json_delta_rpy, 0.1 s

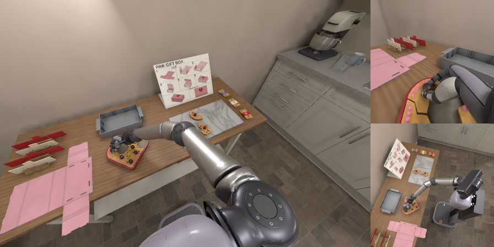R 571 204 33, -23 68 -70, 95 32 0, 9, tips 14 24 104, 13 54 106, 5 37 54, -8 36 48. Base. Camera 120 -32 664, 56 -26 -79, -42 -91 0

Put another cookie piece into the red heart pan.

{"arm": {"position": {"x": 0.0, "y": -0.2, "z": 0.5}, "grip": 0.15, "thumb": {"thumb_x": -0.2, "thumb_y": -1.5, "thumb_z": 0.2}, "index": {"index_x": -0.1, "index_y": 1.3, "index_z": 0.2}}}
